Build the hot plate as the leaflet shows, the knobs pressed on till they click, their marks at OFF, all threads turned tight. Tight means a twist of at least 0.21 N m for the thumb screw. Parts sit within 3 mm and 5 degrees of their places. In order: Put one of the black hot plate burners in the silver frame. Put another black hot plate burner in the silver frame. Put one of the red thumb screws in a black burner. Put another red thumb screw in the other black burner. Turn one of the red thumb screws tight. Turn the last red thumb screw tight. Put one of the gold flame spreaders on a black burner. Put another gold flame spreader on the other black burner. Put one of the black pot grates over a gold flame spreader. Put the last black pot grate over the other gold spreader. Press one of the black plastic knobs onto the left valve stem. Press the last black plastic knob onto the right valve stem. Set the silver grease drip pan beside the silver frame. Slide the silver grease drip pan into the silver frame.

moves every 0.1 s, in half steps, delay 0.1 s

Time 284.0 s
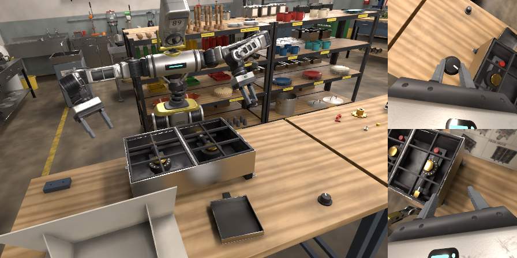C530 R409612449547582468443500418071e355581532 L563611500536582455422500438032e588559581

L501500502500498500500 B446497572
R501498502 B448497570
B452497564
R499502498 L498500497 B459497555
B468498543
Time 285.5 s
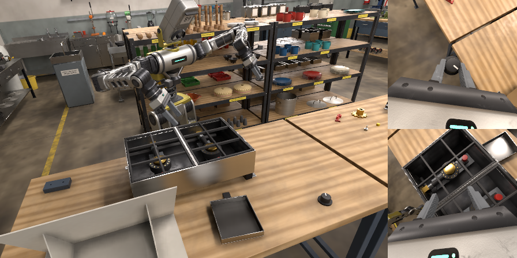C530 R484611463557582495490500401071e397581509 L594611582553582478462500408032e577559665

R503500501 B555504575
B558504578
R503500501 B560504579
B559504578
B557504576
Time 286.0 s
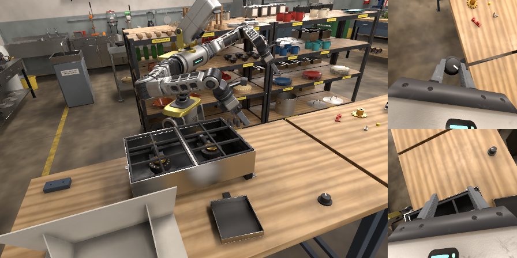C530 R552612458556582511518501402071e456581478 L625611603557582494489500401032e585559677

B554504572
B550504567
B545503560
R497498499 B538502551
L497498499 B531501541
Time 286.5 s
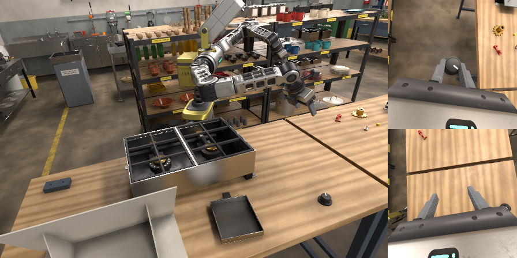C530 R615612470551582525543501410071e516581465 L648611629556582509515500401032e589559691

R494498499 B523500531
B515500520
L499498498 B507500509
R496498498 L498498497
hold
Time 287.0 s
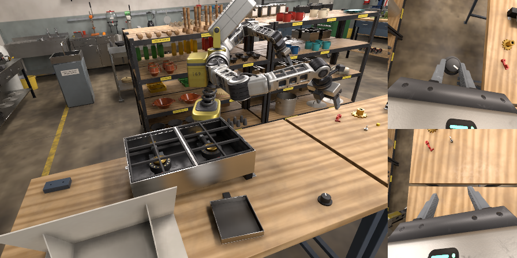C530 R638612479549582530552500415071e540581464 L655611641555582515525500403032e590559696

hold
hold
hold
hold
hold
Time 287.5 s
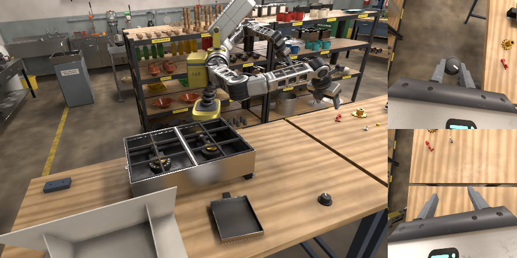C530 R637612479549582530552500415071e540581464 L654611640555582515525500403032e590559696

R494516475500518500485
R486534447500538500500
R478550427500550500500
R476556416500558500500
R474558413500562500500
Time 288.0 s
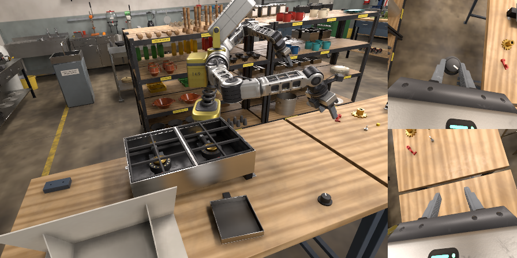C530 R634619467555582515525500403056e534583463 L654611640555582515525500403032e591559696

R474558413500562500500
R471558412500562500500
R471558412498562501500
R469558413498562501500
R469558413500562500500
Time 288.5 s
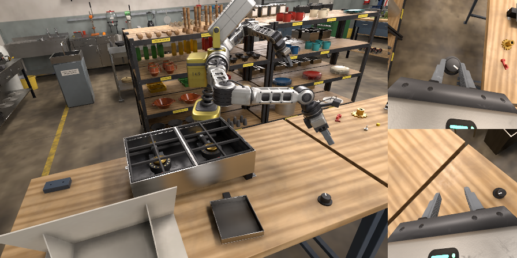C530 R627635443554582482468500405056e526585462 L654611640555582515525500403032e590559696

R468558411500562500500
R468556414500562500500
R466558415500562500500
R465556418498560501500
R469550427498554501500e543506504
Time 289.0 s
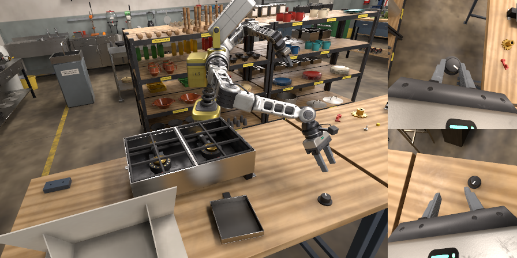C530 R618651420536582456422500437056e530588462 L654611640555582515525500403032e590559696

R475540440500546500500e538506507
R486520466499526498500
hold
hold
hold
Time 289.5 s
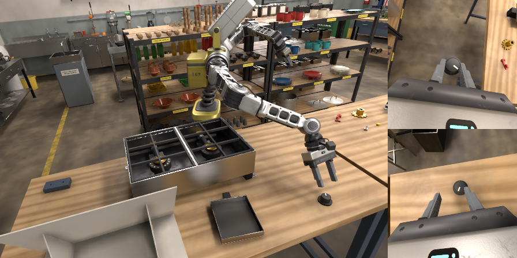C530 R613658410523582447408500460056e537590463 L654611640555582515525500403032e590559696

R502500499500502500500
hold
R500500500
hold
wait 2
R489508474500506500500
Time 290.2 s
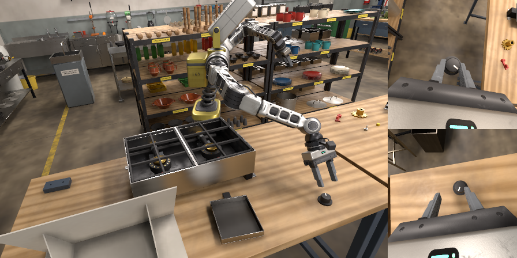C530 R613658410523582447408500461056e537590463 L654611640555582515525500403032e590559696

R479518452500512500500
R483536461500510500500
R495548484
R498546497
R500534500
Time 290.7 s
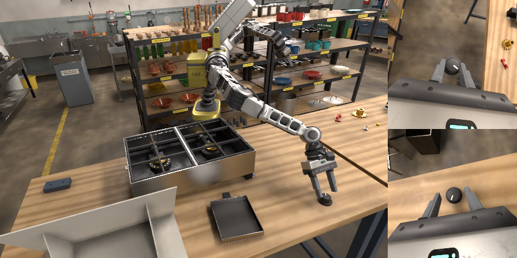C530 R610665403519582446406500467056e541593464 L654611640555582515525500403032e590559696

R500516500
hold
R500500500
R500500500500500500460
R500500500500500500460
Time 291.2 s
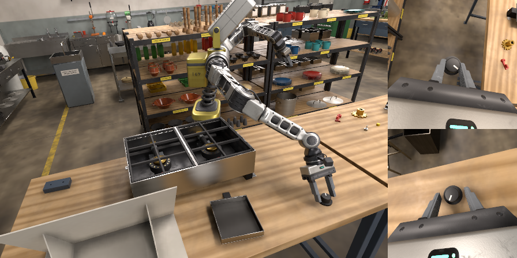C530 R610669403519582446406500467056e542595465 L654611640555582515525500403032e590559696

R500500500500500500460
R500500500500500500490
R500500500500500500490
R500500500500500500490
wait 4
R501464506500498500500
R506432520500492500500
R513426555500480500500
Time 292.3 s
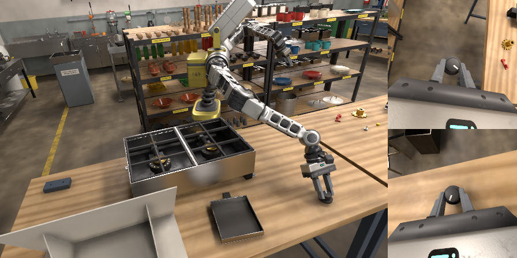C530 R611664403520582446406500465032e541594464 L655611640555582515525500403032e590559696

R521440591501470502500
R527446608501466502500
R528448612500466500500
R528448612500466500500
R526450613501464502500
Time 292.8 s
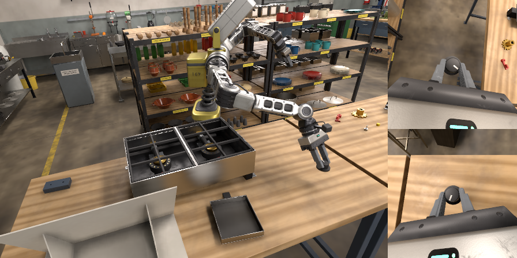C530 R617648429534582453419500441032e529588462 L654611640555582515525500403032e590559696

R529448614503464501500
R529450614502464499500
R527450615500464500500
R527448615501464502500e517488501
R527448615503464501500e527486502 Le499494498
